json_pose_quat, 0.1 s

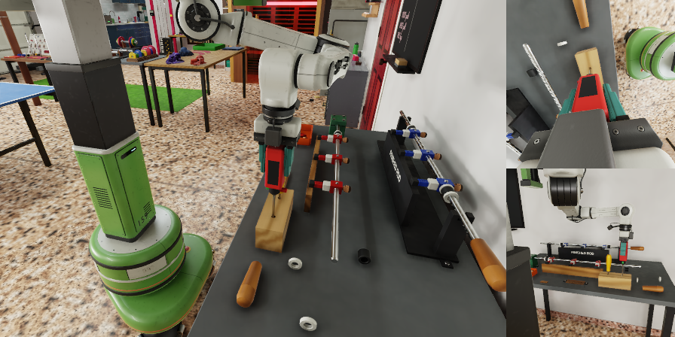R 596 -219 1039, 0 2 -100, -100 6 0, 46. Base. Camera 693 -782 1366, -23 83 -50, 96 26 0
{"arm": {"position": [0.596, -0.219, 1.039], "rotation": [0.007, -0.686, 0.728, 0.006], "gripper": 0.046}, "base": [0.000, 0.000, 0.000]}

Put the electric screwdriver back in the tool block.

{"arm": {"position": [0.597, -0.219, 1.030], "rotation": [0.006, -0.686, 0.728, 0.007], "gripper": 0.036}}
